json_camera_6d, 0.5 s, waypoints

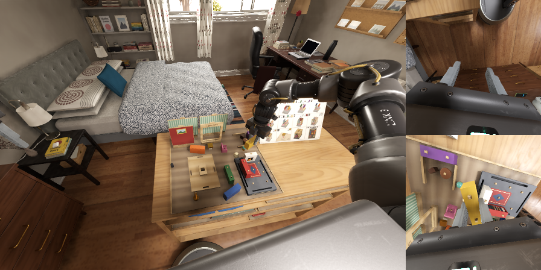R 266 30 746, 0 68 73, 60 58 -54, 25. L -445 45 312, 0 69 73, -18 71 -68, 59. Base. Head -15 47. Camera 719, 0 -69 -73
{"right": {"position": [0.266, 0.030, 0.746], "rotation": [0.797, -0.439, 0.414, 0.603, 0.582, -0.545], "gripper": 0.025}, "left": {"position": [-0.445, 0.045, 0.312], "rotation": [0.983, 0.131, -0.129, -0.184, 0.713, -0.676], "gripper": 0.059}, "base": [0.000, 0.000, 0.000], "head": [-0.266, 0.812]}

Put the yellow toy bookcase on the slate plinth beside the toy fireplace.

{"right": {"position": [0.305, 0.075, 0.698], "rotation": [0.128, -0.723, 0.679, 0.992, 0.097, -0.084], "gripper": 0.000}, "left": {"position": [-0.445, 0.045, 0.312], "rotation": [0.983, 0.132, -0.128, -0.184, 0.713, -0.676], "gripper": 0.059}, "base": [0.000, 0.000, 0.000], "head": [-0.266, 0.812]}
